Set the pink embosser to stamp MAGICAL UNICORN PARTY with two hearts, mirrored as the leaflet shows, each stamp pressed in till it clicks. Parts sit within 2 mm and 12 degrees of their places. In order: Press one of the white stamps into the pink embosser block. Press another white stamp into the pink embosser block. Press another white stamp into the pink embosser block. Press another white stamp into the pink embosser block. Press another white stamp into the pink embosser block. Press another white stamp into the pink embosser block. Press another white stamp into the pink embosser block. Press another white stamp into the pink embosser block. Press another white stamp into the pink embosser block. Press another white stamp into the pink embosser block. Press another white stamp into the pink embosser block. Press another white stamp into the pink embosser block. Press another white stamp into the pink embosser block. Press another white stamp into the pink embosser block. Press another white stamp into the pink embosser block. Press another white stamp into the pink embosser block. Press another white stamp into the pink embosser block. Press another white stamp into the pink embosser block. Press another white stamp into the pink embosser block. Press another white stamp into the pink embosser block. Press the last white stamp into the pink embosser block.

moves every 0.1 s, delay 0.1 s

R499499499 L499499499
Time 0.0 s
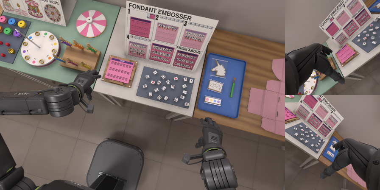C579 R552655248500600500530500595081t513490603i518589604m503590605r489590602l476588586e561614151 L450658293500600500471500404081t513510603i518411604m503410605r489410602l476412586e367619262

R499497499 L499497499
R499490499e500490501 L499491499e501492500
R499481499e500481501 L499482499e500483500
R499472499e499473501 L499472499e500474500
R498467499e499470501 L499467499e501472500
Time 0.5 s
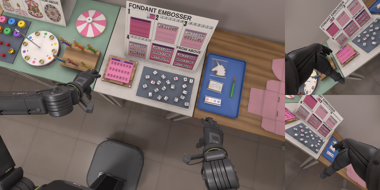C579 R552651248500600500530500595081t513490603i518589604m503590605r489590602l476588586e560610151 L450654293500600500471500404081t513510603i518411604m503410605r489410602l476412586e367615262

R498468499e499470501 L499468499e501472500
R499470499e500471501 L499471499e501473500
R499472499e500472501 L499473499e500473500
R499474499e500473501 L499474499e500474500
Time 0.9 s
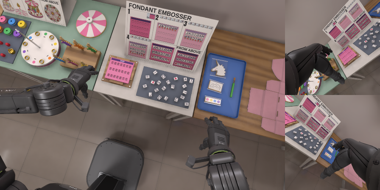C579 R552642248500600500530500595081t513490603i518589604m503590605r489590602l476588586e560603151 L450645293500600500471500404081t513510603i518411604m503410605r489410602l476412586e367608262

R499479499e501476501 L498478499e500476501
R499487499e501483501 Le500484501
hold
hold
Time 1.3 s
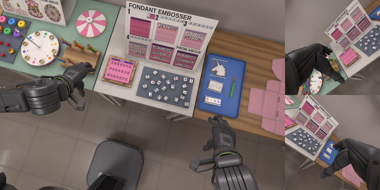C579 R552634248500600500530500595081t513490603i518589604m503590605r489590602l476588586e561594151 L450638293500600500471500404081t513510603i518411604m503410605r489410602l476412586e367599262

L499499500
hold
hold
hold
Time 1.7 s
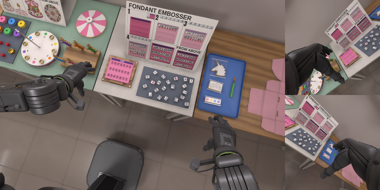C579 R552634248500600500530500595081t513490603i518589604m503590605r489590602l476588586e560594151 L450638293500600500471500404081t513510603i518411604m503410605r489410602l476412586e367599262

B502500504
B510498514
B520497529
B531496545
B539495558
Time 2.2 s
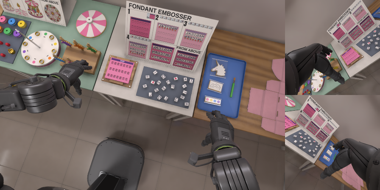C579 R550634258500600501524500597081t513490603i518589604m503590605r489590602l476588586e564594168 L445637297500600500476500403081t513510603i518411604m503410605r489410602l476412586e363599264

B546494567
B550494572
B551494574
B549494572
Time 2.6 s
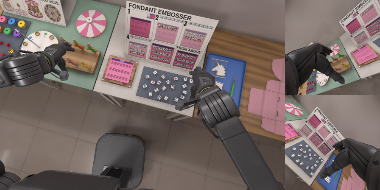C579 R539635292500600500508500600081t513490603i518589604m503590605r489590602l476588586e568594200 L429638313500600500492500400081t513510603i518411604m503410605r489410602l476412586e355599265

B545495567
B539495557
B530496544
B520497530
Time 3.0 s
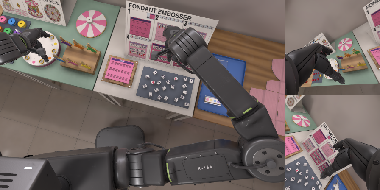C579 R519635327500600500489500599081t513490603i518589604m503590605r489590602l476588586e566594241 L407638327500600500512500401081t513510603i518411604m503410605r489410602l476412586e343599265

B509499514
hold
hold
hold
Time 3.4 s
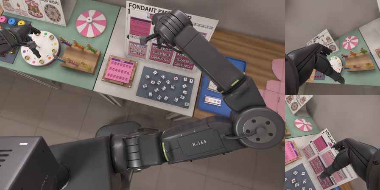C579 R512634336500600500483500599081t513490603i518589604m503590605r489590602l476588586e564595253 L401638329500600500517500401081t513510603i518411604m503410605r489410602l476412586e340599264

hold
hold
hold
hold
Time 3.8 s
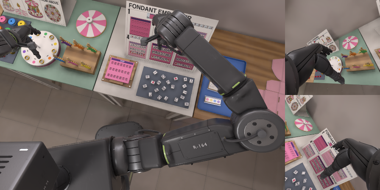C579 R513634336500600500483500599081t513490603i518589604m503590605r489590602l476588586e563594253 L401638329500600500517500401081t513510603i518411604m503410605r489410602l476412586e341599264

hold
hold
Ri499500500m500490501r500495501l500499500
Ri497500500m500463490r500472498l501485506
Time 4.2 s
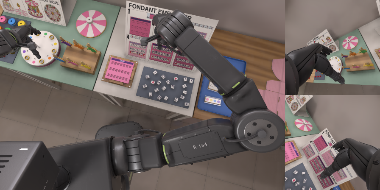C579 R513634335500600500483500599081t513490603i518589604m503589605r489590602l476588586e564594253 L401638329500600500517500401081t513510603i518411604m503410605r489410602l476412586e341599264

Ri496500500m501450470r501448478l504459500
Ri496500500m502461461r502452460l506447479
Rm502481469r501472457l504461462
Rm501496486l502484464
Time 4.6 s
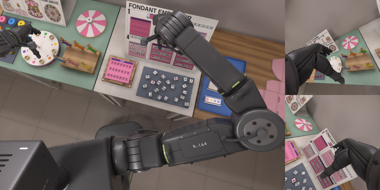C579 R513634336500600500483500599063t513490603i514589604m504541580r491541584l480548587e564594253 L401638329500600500517500401081t513510603i518411604m503410605r489410602l476412586e341599264

Rm500498494r501499492l500500483
Rm500500496r500500498l500500494
Rr500500498l501500498
R497500497499500502500
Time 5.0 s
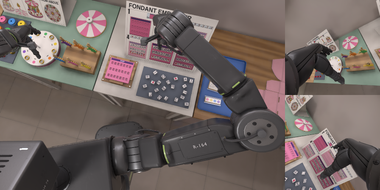C579 R513634336500600500483500599060t513489603i513588604m505536564r492533558l482533552e564594253 L401638329500600500517500401081t513510603i518411604m503410605r489410602l476412586e341599264

R492502495497501506500e499499501
R486504492495503512500l500500499e499498500
R480506488492505518500e499498499
R474505485489507524500e500499498
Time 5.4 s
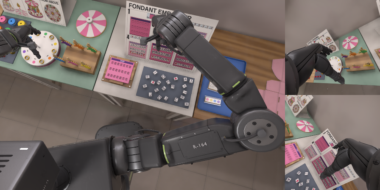C579 R510635335494600497484502599060t513489603i513588604m505537563r492533556l482533550e564594253 L401638329500600500517500401081t513510603i518411604m503410605r489410602l476412586e341599264

R468504482486509530500e500499497
R463501481483513535500e501499497
R461497480479517541500e501500496
R460490482475521545500e502500495
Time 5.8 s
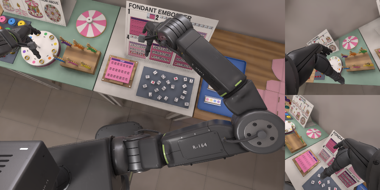C579 R500637329464592485492513599060t513489603i513588604m505537563r492533556l482533550e564594252 L401638329500600500517500401081t513510603i518411604m503410605r489410602l476412586e341599264

R463484486472525550500e502501494
R468477493468531553500e502501493
R476473502463536556500e502502493
R487472512459540558500e502502493
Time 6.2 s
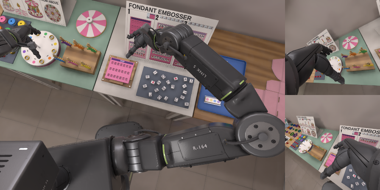C579 R486631324418553479503541591060t513489603i513588604m505537563r492533556l482533550e564593249 L401638329500600500517500401081t513510603i518411604m503410605r489410602l476412586e341599264

R501474522455545559500e503503493
R518482531453549559500e503503492
R534493536450552558500e503503491
R550509538449555556500e503503491
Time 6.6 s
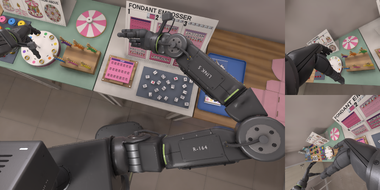C579 R484621331402487516499582557060t513489603i513588604m505537563r492533556l482533550e565594247 L401638329500600500517500401081t513510603i518411604m503410605r489410602l476412586e341599264

R562527534448558554500e504504491
R571545525446560551500
R575562510445560547500
R573575493444559542500e503505493
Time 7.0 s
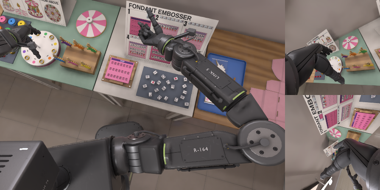C579 R504626346452469582463592513060t513489603i513588604m505537563r492533556l482533550e566595244 L401638329500600500517500401081t513510603i518411604m503410605r489410602l476412586e341599264

R566582475444556536500e503506494
R555584459444552531500e504508495
R543579445445545526500e503506496
R530570437447537522500e502506498
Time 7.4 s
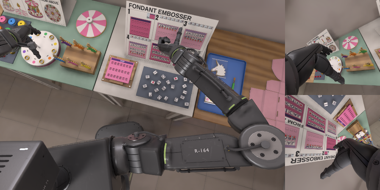C579 R529654342517523596428569496060t513489603i513588604m505537563r492533556l482533550e567597241 L401638329500600500517500401081t513510603i518411604m503410605r489410602l476412586e341599264

R518559433449529519500e503507499
R507546434452520518500e503508500
R499533439456513518500e504509501
R492521445462508519500e503508502
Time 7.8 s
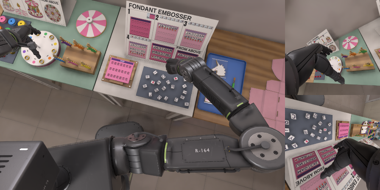C579 R538677320535576555412547492060t513489603i513588604m505537563r492533556l482533550e568598239 L401638329500600500517500401081t513510603i518411604m503410605r489410602l476412586e341599264

R488512453468504520500e503508502
R486505460474502520500e502507502
R486499468479500519500e502507502
R487496475483500516500e502506502
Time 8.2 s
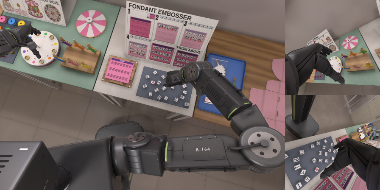C579 R535684302519596518404522485060t513489603i513588604m505537563r492533556l482533550e569600239 L401638329500600500517500401081t513510603i518411604m503410605r489410602l476412586e341599264

R489495482488499513500e502505502
R492496488492499510500e501503503
R495497493e501503501 L499500499
R497498496498500503500e500502502
